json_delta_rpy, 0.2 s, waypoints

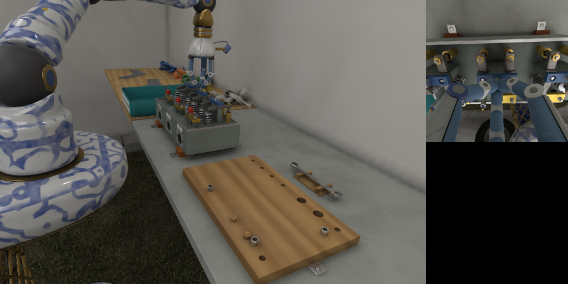R 522 251 164, -1 1 -100, -53 -85 0, 0, tips 0 -7 144, 7 4 145, -8 4 144. Base. Camera 163 -577 354, 41 82 -41, 90 -43 4

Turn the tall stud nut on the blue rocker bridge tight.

{"arm": {"position": {"x": 0.0, "y": 0.2, "z": -1.3}, "rotation": {"roll": 0.0, "pitch": 0.0, "yaw": 7.5}, "thumb": {"thumb_x": 0.0, "thumb_y": -5.0, "thumb_z": 2.0}, "index": {"index_x": 2.0, "index_y": 1.0, "index_z": 0.0}, "middle": {"middle_x": -1.0, "middle_y": 1.0, "middle_z": 0.0}}, "base": {"forward": -0.1, "left": 0.1, "turn_left": 0.0}}
